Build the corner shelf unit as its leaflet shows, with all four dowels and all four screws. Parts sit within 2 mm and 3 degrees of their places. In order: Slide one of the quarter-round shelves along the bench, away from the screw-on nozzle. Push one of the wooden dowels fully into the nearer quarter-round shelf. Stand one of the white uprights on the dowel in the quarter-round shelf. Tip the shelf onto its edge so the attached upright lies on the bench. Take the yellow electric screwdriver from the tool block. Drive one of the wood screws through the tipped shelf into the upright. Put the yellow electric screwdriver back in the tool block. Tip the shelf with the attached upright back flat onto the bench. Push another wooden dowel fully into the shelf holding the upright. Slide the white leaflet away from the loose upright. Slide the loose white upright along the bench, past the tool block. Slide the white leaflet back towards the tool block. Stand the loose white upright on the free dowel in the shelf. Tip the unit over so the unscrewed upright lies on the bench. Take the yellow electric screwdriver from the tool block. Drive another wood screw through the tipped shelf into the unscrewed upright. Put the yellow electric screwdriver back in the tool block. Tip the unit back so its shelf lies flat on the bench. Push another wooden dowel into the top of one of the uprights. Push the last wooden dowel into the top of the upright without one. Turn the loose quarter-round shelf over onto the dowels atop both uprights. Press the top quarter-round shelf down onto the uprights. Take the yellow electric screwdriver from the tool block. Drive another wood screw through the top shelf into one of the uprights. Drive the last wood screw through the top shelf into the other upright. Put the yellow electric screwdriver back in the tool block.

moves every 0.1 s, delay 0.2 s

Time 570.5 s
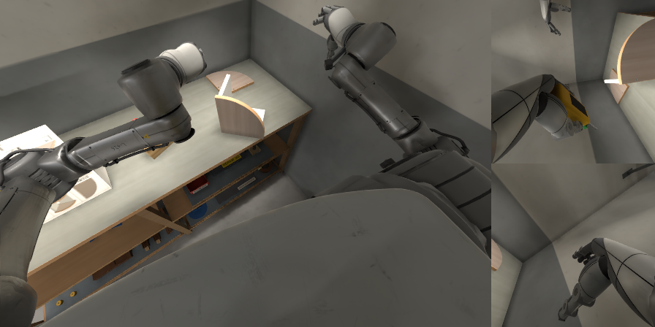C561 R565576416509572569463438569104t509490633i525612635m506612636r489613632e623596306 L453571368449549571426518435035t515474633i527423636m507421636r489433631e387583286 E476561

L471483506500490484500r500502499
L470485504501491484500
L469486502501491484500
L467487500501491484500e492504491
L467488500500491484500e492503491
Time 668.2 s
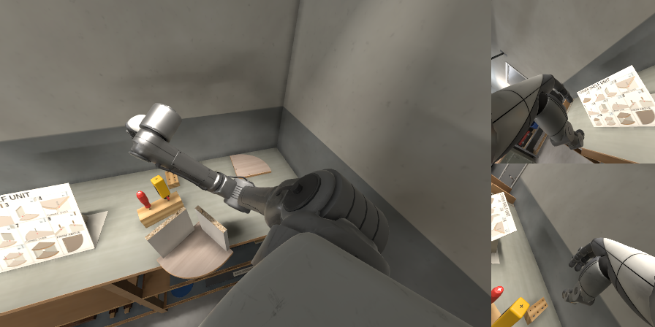C543 R409588375473590535422459547048t513518634i525583635m507583635r489584631e497621342 L334588273458590514568541439042t512489631i516409632m507453580r489456571e382610185 E447542

Rt497478498i494520498m500479458r501468449
Rm500492473r502484459
Ri497503499m501497489
Rm501499493r500499493
Rr500501495
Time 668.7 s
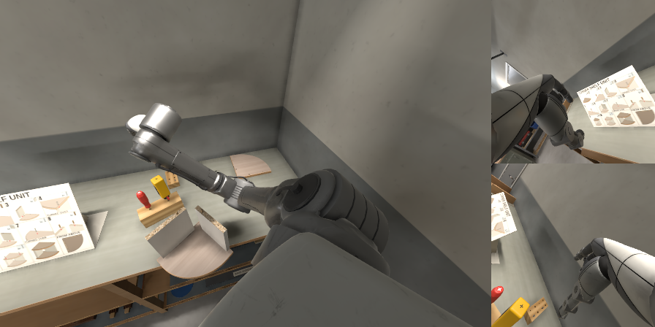C543 R409588375473590535422459547072t509491634i518611635m506548588r489543581e497621342 L334588273458590514568541439042t512489631i516409632m507453580r489456571e382610185 E447542

R505501502i500501500
R511504507500501499500
R520508514500502498500
R529512521499503497500
R535516526499503496500
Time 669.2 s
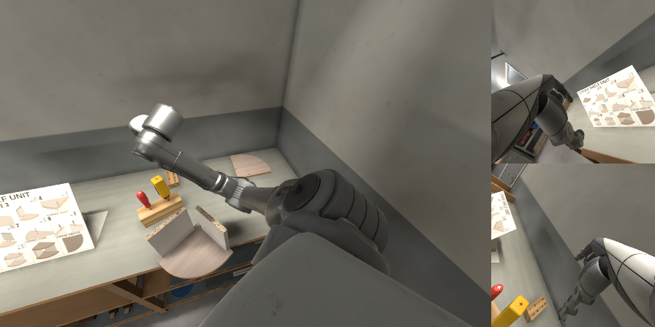C543 R411589377474590535422459547073t509490633i516611635m507547581r489544572e499621342 L334588273459590514568541439042t512489631i516409632m507453580r489456571e382610185 E447542

R538517529499503496500
R539518530500503496500
R540518530500504495500
R540517529500504495500
R539518529499504496500
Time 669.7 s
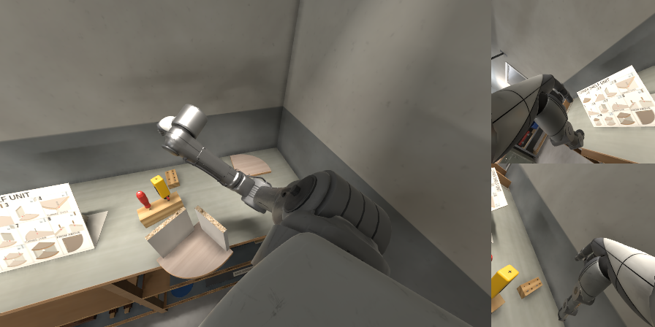C543 R429598390482592535422465552073t509490633i517611635m507547581r489544572e514624345 L334588273459590514568541439042t512489631i516409632m507453580r489456571e382610184 E447542

R539518529499504496500
R539518529500504495500
R539518529500504495500
R539518529500504495500
R539518529500504496500
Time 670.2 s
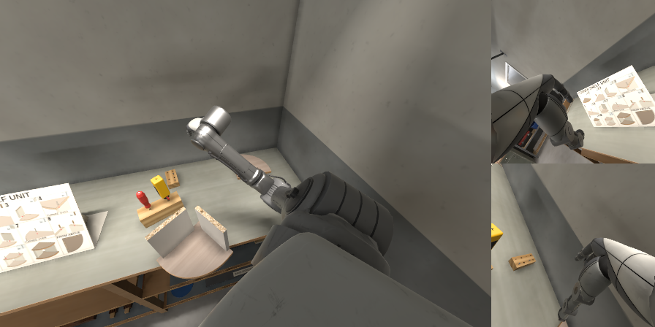C543 R450608407492593535423472557073t509490633i517611635m507547581r489544572e531625346 L334588273459590514568541439042t512489631i516409632m507453580r489456571e382610184 E447542

R539518529500504496500
R539517529500504496500
R538517529500503495500
R539518529499504495500
R539518529500504495500
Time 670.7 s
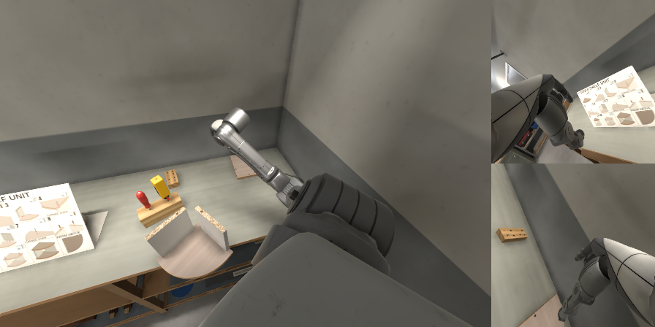C543 R471618423502594534425478563073t509490633i517611635m507547581r489544572e546624345 L334588273458590514568541439042t512489631i516409632m507453580r489456571e381610184 E447542

R538517528500504496500
R539517529500504496500
R539517529500504495500
R538517528500503495500
R538517528500503496500
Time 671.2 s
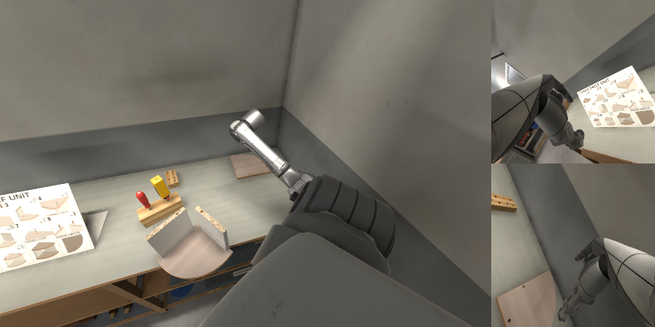C543 R492628440512594532428486568073t509490633i517611635m507547581r489544572e555620346 L334588273458590514568541439042t512489631i516409632m507453580r489456571e381610184 E447542

R538518528500504496500
R538518529500504495500
R537519528500504495500
R535523526501503496500
R531531522501503497500
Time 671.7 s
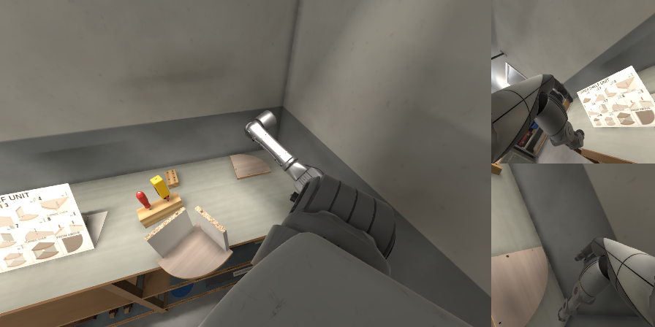C543 R512639456522593530432493573073t509490633i517611635m507547581r489544572e560615350 L334587273458590514568541439042t512489631i516409632m507453580r489456571e381610184 E447542

R523539517500502497500
R513545510500501498500
R506548504501501499500
R501548500
R498541498
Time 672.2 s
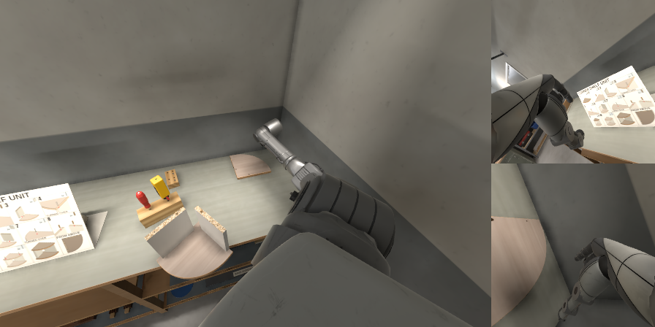C543 R527657467528592528435497576073t509490633i517611635m507547581r489544572e557613352 L334587273458590514568541439042t512489631i516409632m507453580r489456571e381610184 E447542

R498530497
R498517497
R499506498
hold
hold
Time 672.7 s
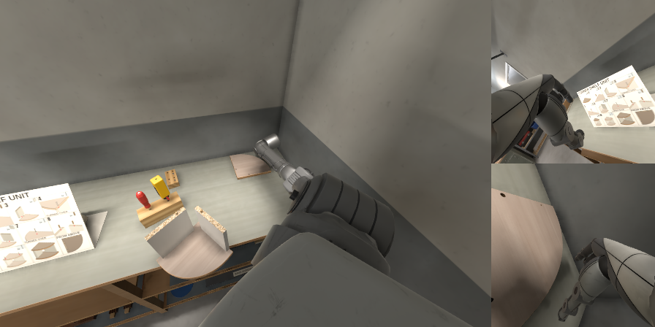C543 R528677468529592528435497576073t509490633i517610635m507547581r489544572e550617351 L334588273458590514568541439042t512489631i516409632m507453580r489456571e381610184 E447542

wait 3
R500498497
R500497497
hold
R500498499
hold
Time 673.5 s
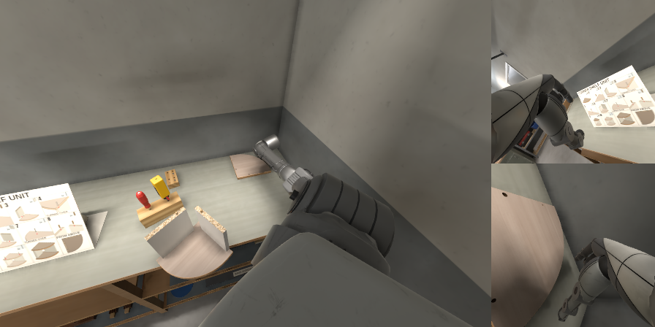C543 R527677467529591529435496576073t509490633i517610635m507547581r489544572e550617351 L334588273458590514568541439042t512489631i516409632m507453580r489456571e381610184 E447542

R500499499
R500504499
R500511500
R501519501500500499500
R500522501
